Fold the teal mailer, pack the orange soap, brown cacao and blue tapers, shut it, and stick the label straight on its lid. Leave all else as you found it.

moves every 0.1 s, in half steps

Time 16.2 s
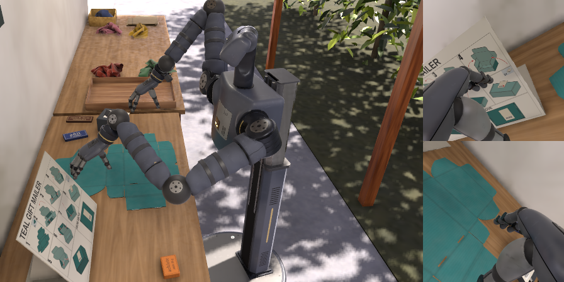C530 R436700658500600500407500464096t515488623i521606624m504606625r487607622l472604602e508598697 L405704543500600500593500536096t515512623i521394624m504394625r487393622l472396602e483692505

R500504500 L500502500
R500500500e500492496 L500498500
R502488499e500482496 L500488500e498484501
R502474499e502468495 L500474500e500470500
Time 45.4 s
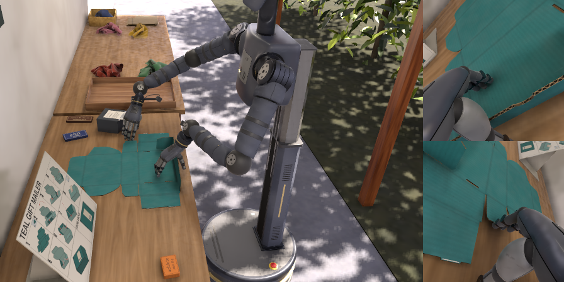C530 R417748682486599494492492401096t515488623i520598627m504605626r488607622l472604602e486671741 L469749610512599497597489522096t515508623i522394624m503396625r487393622l472396602e535696551

R501484478467494504500i503515495 Lm502507503
R501484469472494502500i503517494 Lm502507503
R504486461480496500500i504518493 Lm502507503
R500486467489498500500i500501500m499500500 Lm502506503
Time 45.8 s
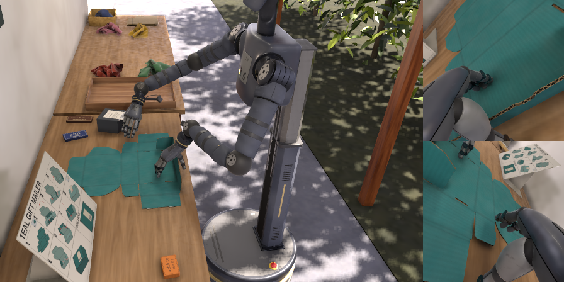C530 R418743675484596476496475403096t515488623i523613621m505607625r488607622l472604602e489675741 L469749610512599498597489522096t516508623i522394624m504395625r487393622l472396602e535696551

R502488466i499494502m499499500
R503488468502500499500i498494502e491486504 L511532500
R504492465 Lt499500500
R502496466504502500500 Lm501505503
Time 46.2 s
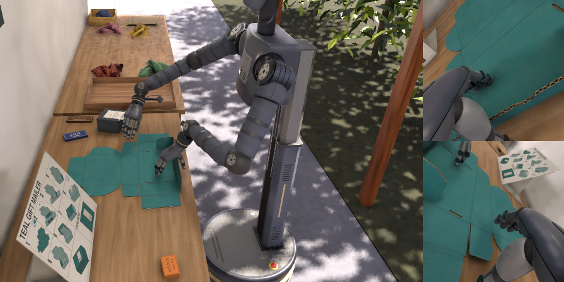C530 R420740668484596476496475403096t515488623i521606624m504607625r488607622l472604602e488674741 L469749610512599497597489522096t516508623i522394624m504395625r487393622l472396602e535696551

R500500476
hold
Lm501504502
hold
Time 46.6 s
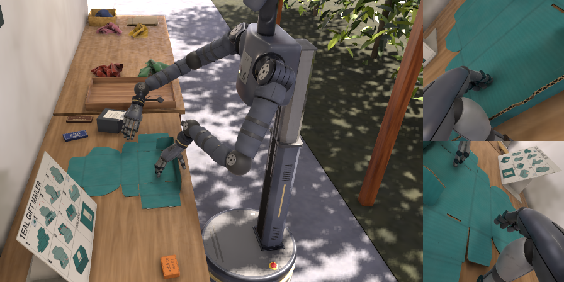C530 R420740666484596477495476403096t515488623i521606624m504607625r488607622l472604602e487673740 L469749610512599497597489522096t515508623i522394624m504395625r487393622l472396602e535696551

R497506497
hold
Lm502503503
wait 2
L510532498m502503503
R493502510504500498500
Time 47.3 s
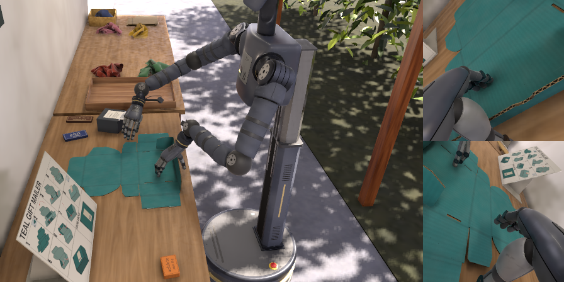C530 R420740666484596477495476403096t515488623i521606624m504607625r488607622l472604602e487673740 L469749610512599497597489522096t515508623i522394624m504394625r487393622l472396602e535696551

R488496532510500498500
R483492554514500498500 Lm502502502
R481488570518500496500
R483498565527502497500
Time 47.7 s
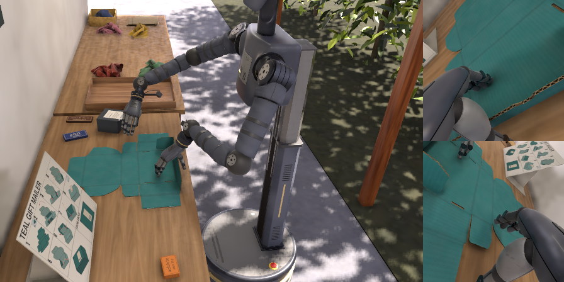C530 R418737677485598487495486401096t515488623i521606624m504607625r488607622l472604602e486669744 L470749610512599497597489522096t515508623i522394624m504394625r487393622l472396602e535696551

R487518545536504497500
R492538521536504497500e477478488
R493550508525504497500e482494480 Lt501500500
R495546502e490506483 Lm502502503
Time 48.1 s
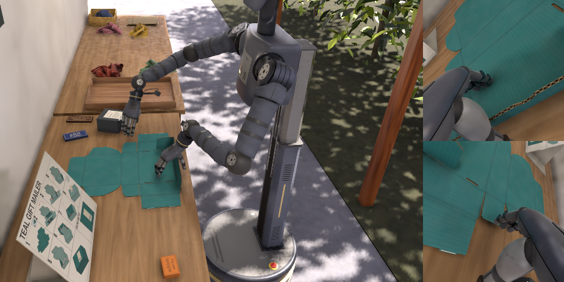C530 R416742684487599509492508401096t515488623i521606624m504607625r488607622l472604602e482665742 L470749610512599497597489522096t515508623i522394624m504394625r487393622l472396602e535696551

R498528501504500498500
hold
Lm501501502
hold
Lt499500500
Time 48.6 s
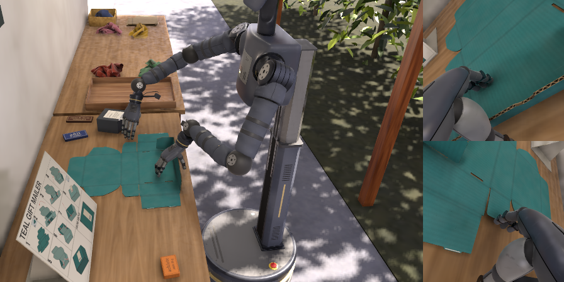C530 R416746685488599512492511401096t515488623i521606624m504607625r488607622l472604602e482666741 L470749610512599497597489522096t516508623i522394624m504394625r487393622l472396602e535696551

hold
R493508499
hold
hold
hold
Lm502501502
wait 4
Lm502500502
hold
R495508498
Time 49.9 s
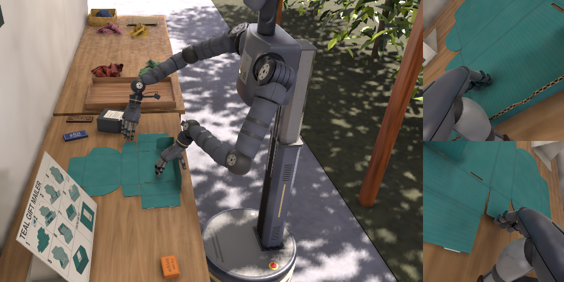C530 R416746685488599512492511401096t515488623i521606624m504607625r488607622l472604602e482666741 L470749610512599497597489522096t515508623i522394624m504394625r487393622l472396602e535696551

R496524495500500500500
R498538490
R499530483500502500500
R498512477 Lm501500502
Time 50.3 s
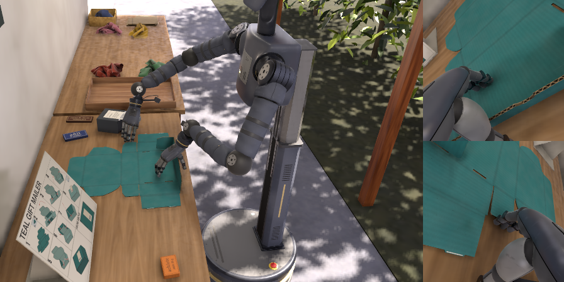C530 R416751683487599511491510401096t515488623i521603625m504605625r488607622l472604602e482668738 L470749610512599497597489522096t515508623i522394624m504394625r487393622l472396602e535696551

R500504480500500500500i500501500m500501501
R500502485498498501500
R498498490487496501500i501506499m501503500 Lm502501502
R499494492474496501500i502510497m501505499 Lt501500500
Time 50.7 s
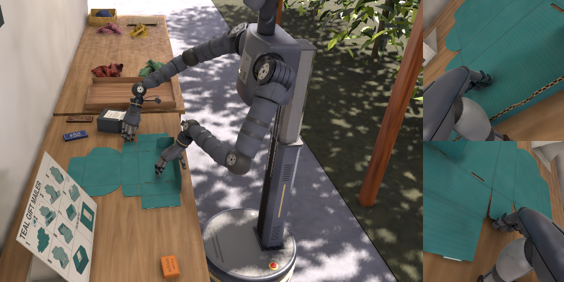C530 R416750681486599507491506401096t515488623i520599626m503602626r488607622l472604602e483669739 L470749611512599497597489522096t515508623i522394624m503394625r487393622l472396602e535696551

R500490489467494500500i502511496m501506499
R499488483465492500500i502512495m501506499
R500486476468494501500i503512495m502505499 Lm503501502
R501486469475496503500i503512495
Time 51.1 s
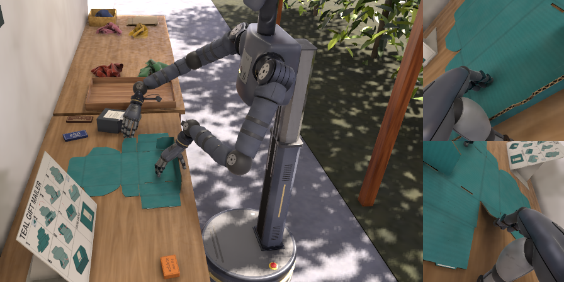C530 R416746679485597483495482402096t515488623i521604625m504606625r488607622l472604602e487674740 L470749611512599497597489522096t516508623i522394624m504393625r487393622l472396602e535696551

R502486466483496501500i502510496m501504499
R501486464489496500500i500505498
R501488464497498499500i499500500
R502490466502500499500m500498501 Lt499500499
